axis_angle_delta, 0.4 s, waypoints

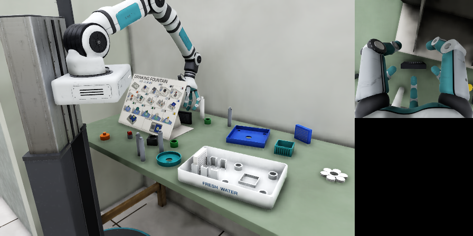R 388 391 101, -25 -41 -88, -14 91 -39, 93, tips 0 -54 147, 52 -17 146, 32 44 147, -32 44 147, -52 -17 147. Base. Camera 340 -921 506, 1 94 -34, 100 -3 -4

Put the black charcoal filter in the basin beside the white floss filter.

position: 0.0 0.0 -3.0; rotation: 0.64 -0.44 -0.63 0.8; gripper: 9.2; thumb: 0.0 0.0 0.0; index: 0.0 0.0 0.0; middle: 0.1 0.0 0.0; ring: 0.0 0.0 0.0; little: 0.0 -0.1 0.0
base: 0.0 0.0 0.0
